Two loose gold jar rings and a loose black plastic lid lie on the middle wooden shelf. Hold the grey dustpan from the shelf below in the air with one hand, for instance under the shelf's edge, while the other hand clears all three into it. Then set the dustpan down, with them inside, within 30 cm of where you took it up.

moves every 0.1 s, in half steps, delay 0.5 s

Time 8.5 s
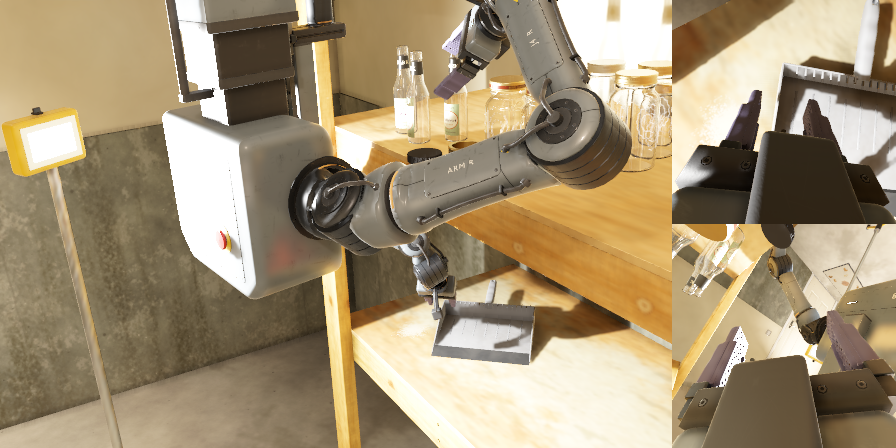C520 R542550564454562563473558423094e564553454 L554726683520575563595500469050e471635658

L503522508
L501518504
L501512502
L501506502
hold
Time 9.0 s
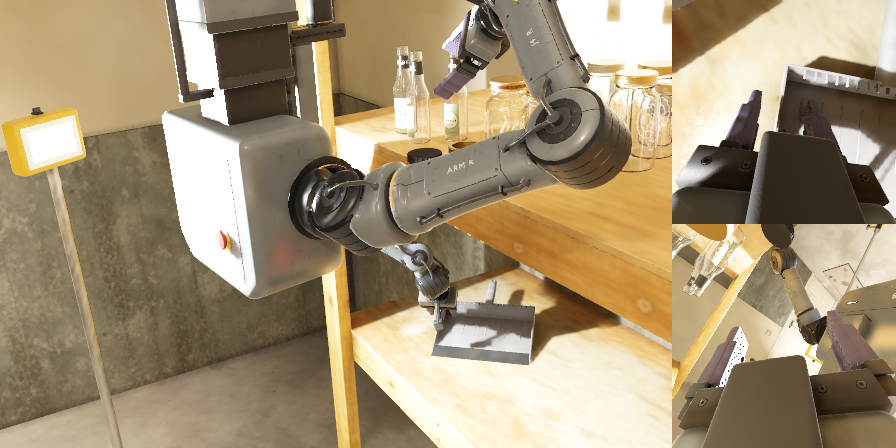C520 R542550564454562563473558423094e564553454 L555737687520575563595500470050e477637651

hold
L500500500500500500460
L498500501500500500460
L500500500500500500460
hold
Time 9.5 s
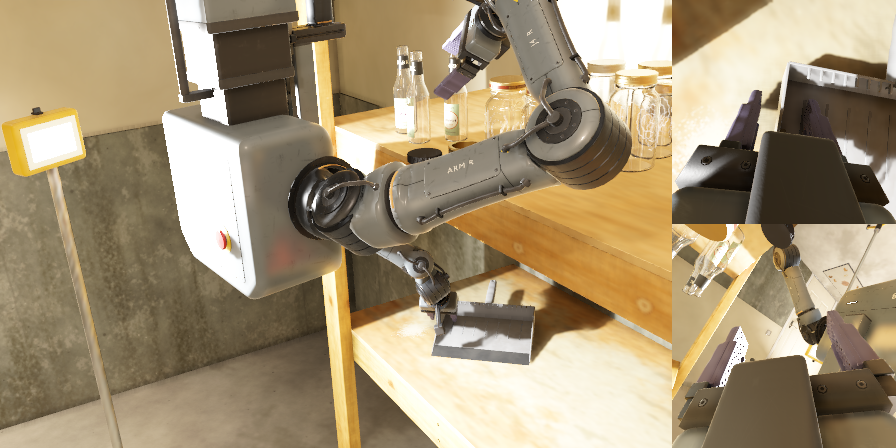C520 R542551564454562563473558423094e564553454 L556740688520575563595500470050e479639647

L502500499500500500460
L500498500500500500467
hold
hold
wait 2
L502488499
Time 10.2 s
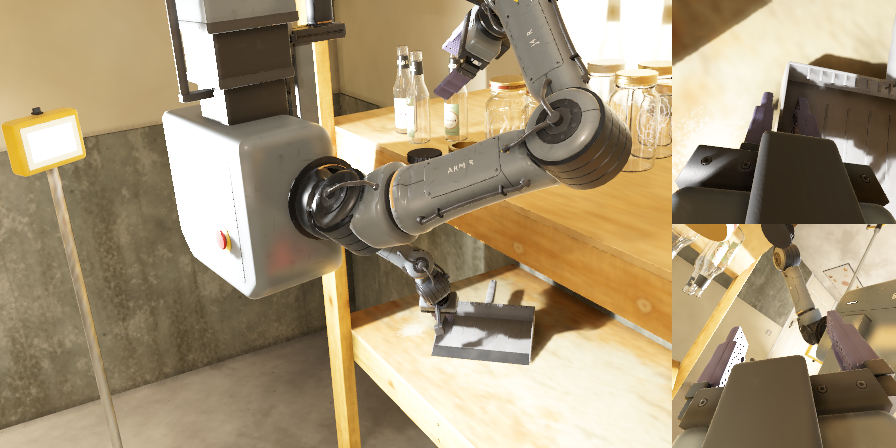C520 R542551564454562563473558423094e564553454 L556740689520575563595500470019e479639647

L504474492
L510462479499506498500
L514454460498510497500
L518454436496516498500e485480532
L522456416496520498500e491482523
L518456404495522496500e487488520
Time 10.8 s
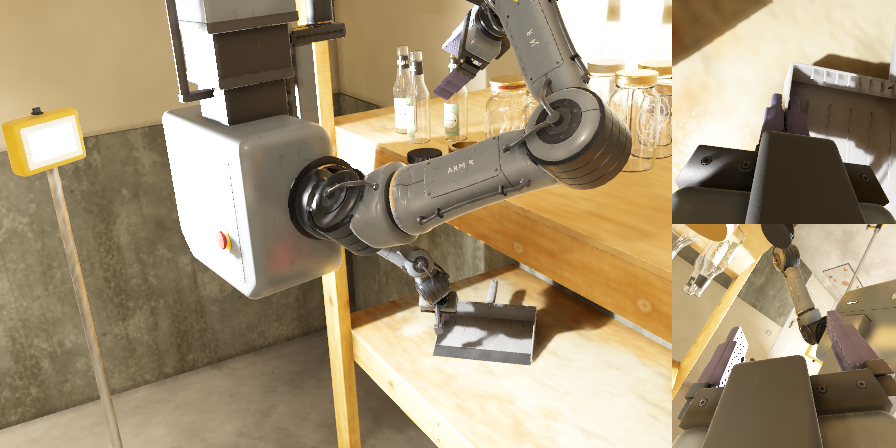C520 R542551564454562563473558423094e564553454 L555739688520575563595501470007e479638648

L510456402495524496500e486490519
L502456415496522498500e486490519
L498458427496518498500e487492516
L495466446496514498500
L495474463497510499500
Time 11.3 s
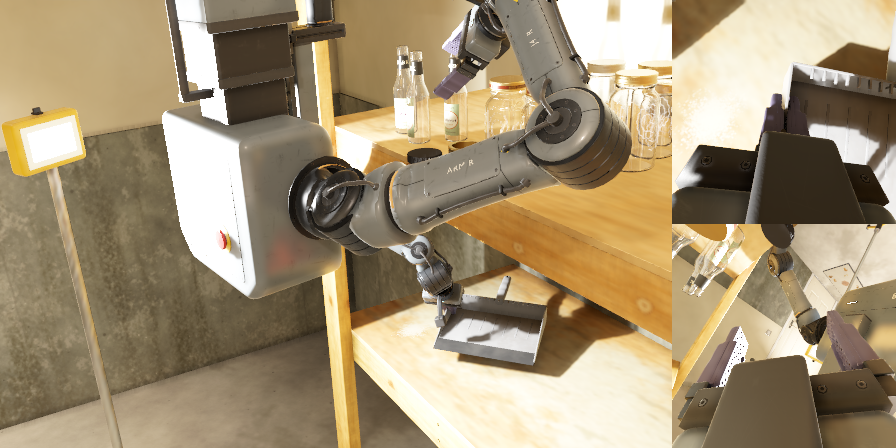C520 R542550564454562563473558423094e564553454 L560728674528575560591500458007e475634656

L495486482
hold
hold
hold
L502498499498500497500 B498503498
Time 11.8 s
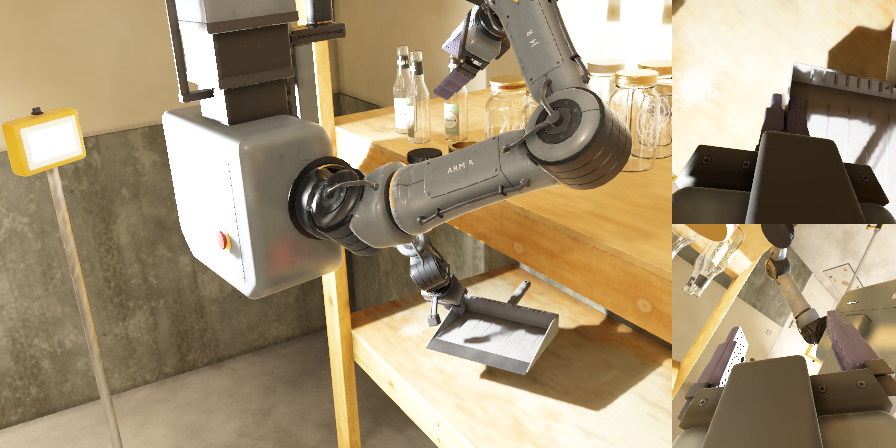C520 R542551564454562563473558423094e564553454 L560716652539577551581497442007e471632660

B492512493
B485525486
B479537480
B474545476
B472549473
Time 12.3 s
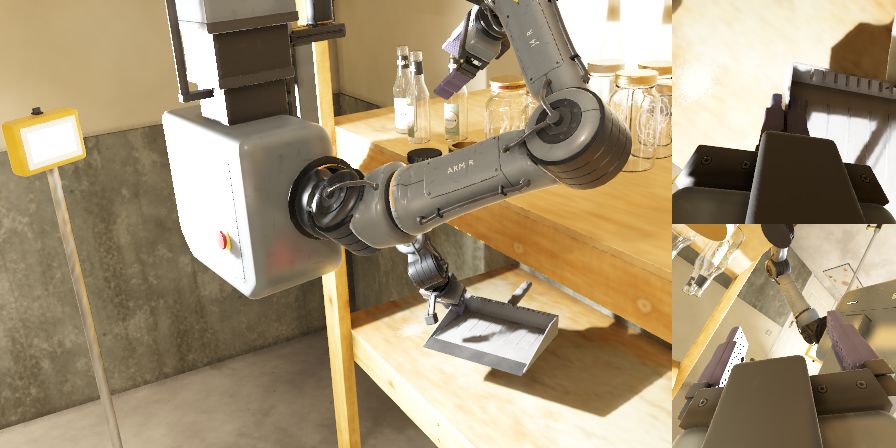C520 R542550564454562563473558423094e564553454 L559715650540577550580497440007e471632660

B472549473
B474545475
B479537479
B485526485
B492513493
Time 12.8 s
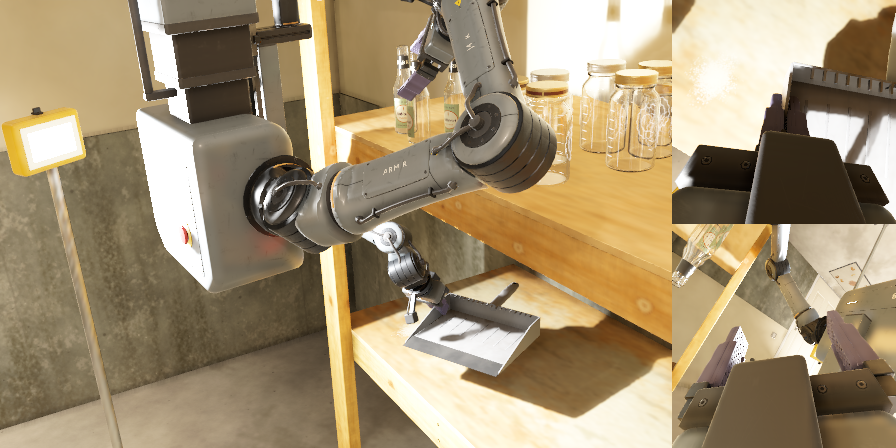C520 R525550568458562566468558425094e543553455 L548715652544577547576497435007e462632667

hold
hold
L502498499497500499500
L498500501
hold
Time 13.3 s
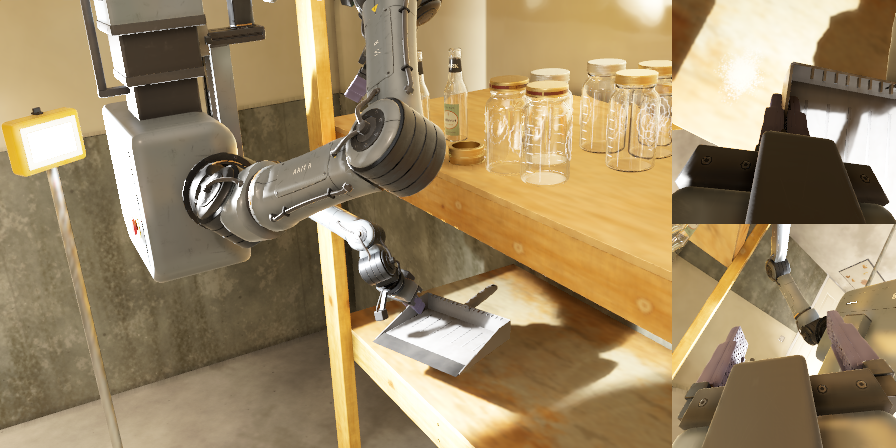C520 R506551574464562569462558428094e512553460 L535715656547577543570497429007e450632679

hold
R501500502
R500502512497498502500 L498492494499504498500
R501504523492494505500 L497484488499508498500
R503508534486492507500 L495476482497512499500
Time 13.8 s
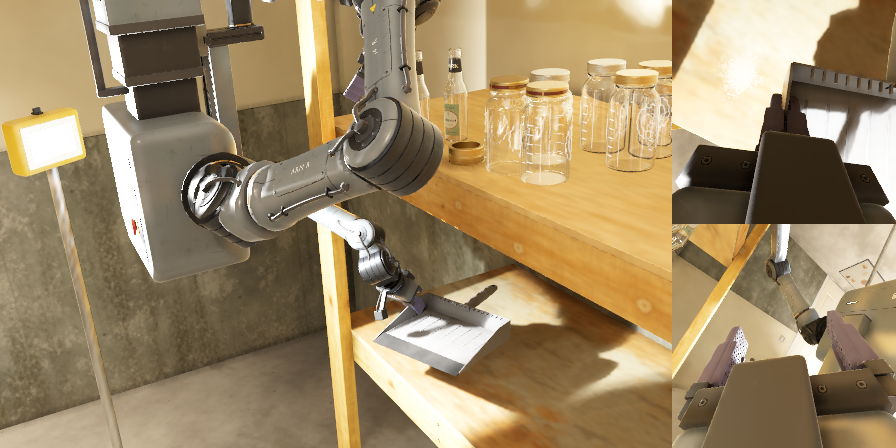C520 R506551573463562569462558428094e512553461 L535715656547577543570497429007e449632679

R507510543480490506500 L494468473497518499500
R511514553474488505500 L490458463499524498500
R514520558469490501500 L487450458499526498500
R516526554468492495500 L486446457497528499500e494472520
R521530546470494486500 L486444454497528499500e496472519
R526536536471496481500 L488442456499528498500e497474514
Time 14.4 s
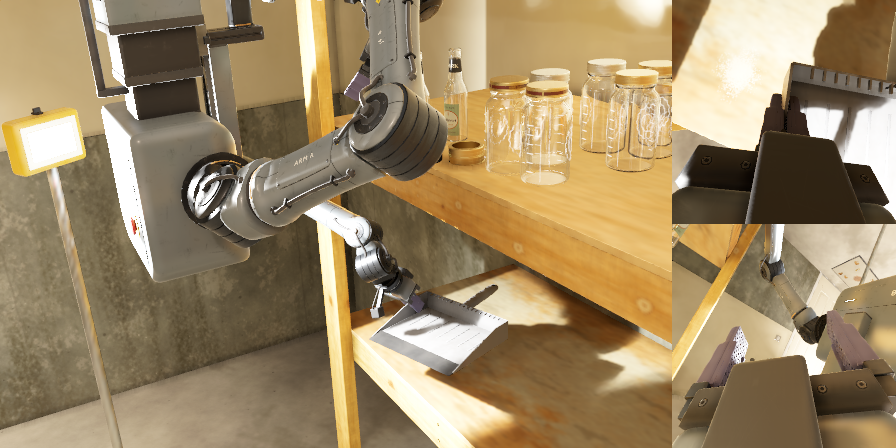C520 R507552578459565564463552423094e514548467 L535712653549577540566497425007e448630681

R528540527473498477500 L488444456499526498500
R531540522475500473500 L491444458497524499500
R533542517477500472500 L493442457497522499500
R533546514479498471500 L496442457497520499500
R537546512480498470500 L496442457497518499500
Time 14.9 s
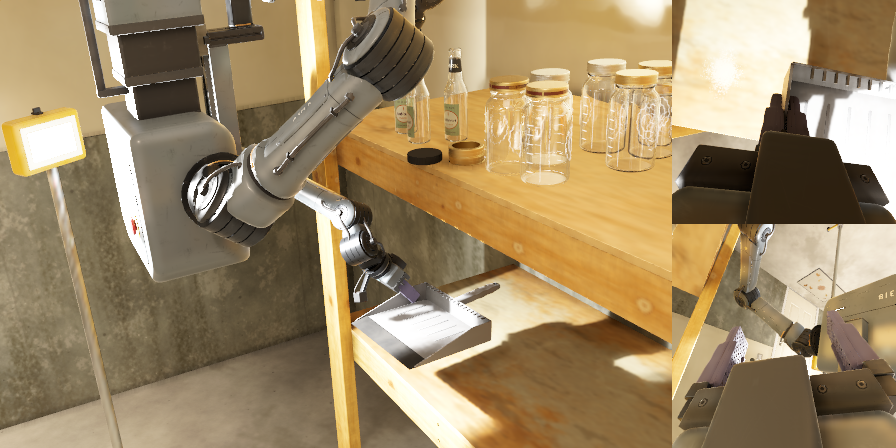C520 R511558592456581539471529409094e512528494 L531698642558577526545496411007e446624687

R538546511482498469500 L498442456500518500500e526478492
R535546510482498469500 L499444458500518500500
R533544510482496473500 L499448462497516499500
R529536507487496477500 L498456468497514499500
R523528506491498482500 L501466476498510501500
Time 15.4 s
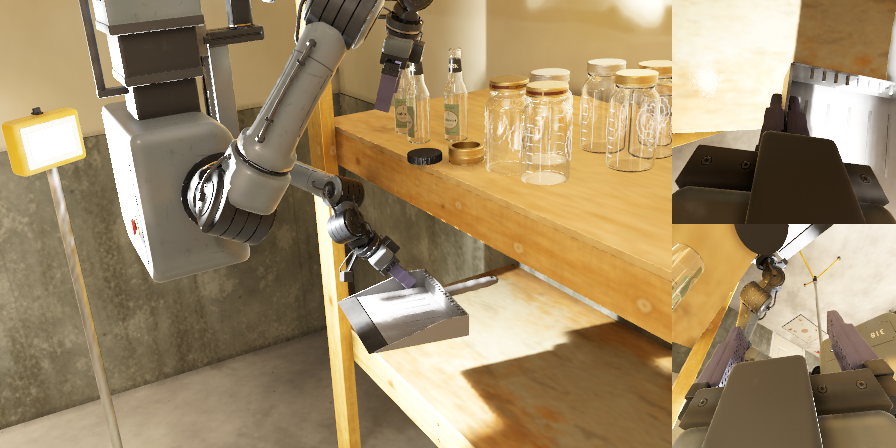C520 R519569598477596518478513403094e500515514 L529683630563577512523496403007e447619689

R517520503494498487500 L501474480498508501500
R509510503 L501486490
R503504501499500498500
R500500500
hold
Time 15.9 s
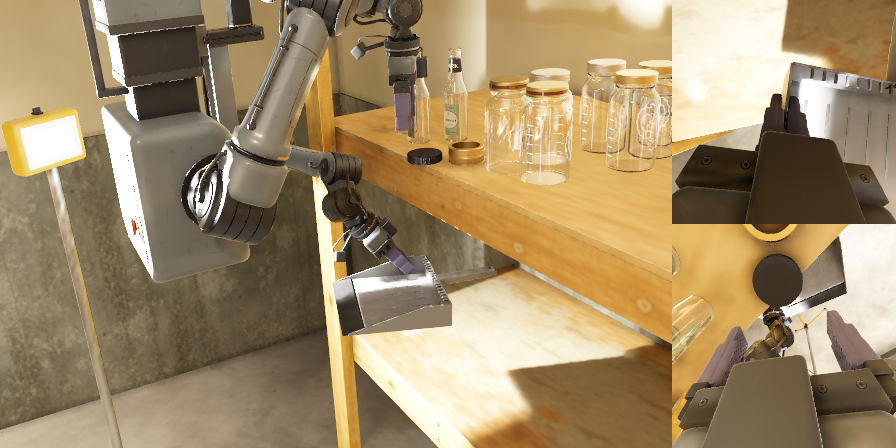C520 R529581601503600502482502402094e493513528 L528669619564576502507497400007e453614687

hold
hold
L501498497
hold
L502498499
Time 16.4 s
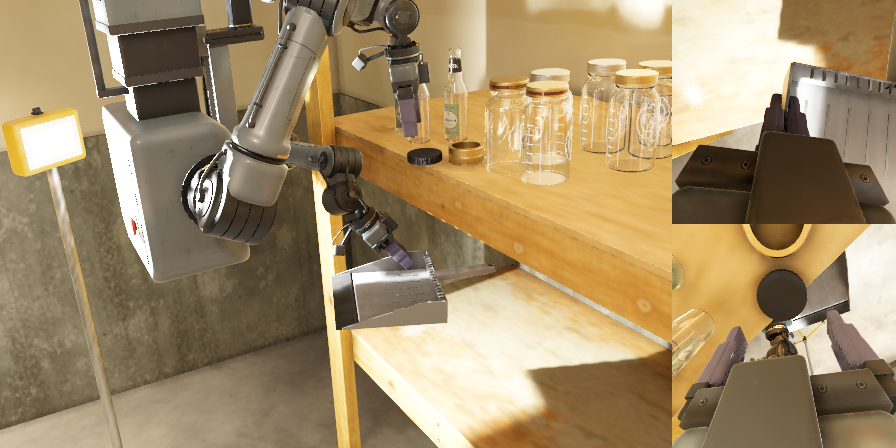C520 R531584601509600498483500401094e493513531 L528665617564577500503497400007e455613686

hold
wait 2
R511518498
R523534495 L500498500497500502500
R523542495
R517544496
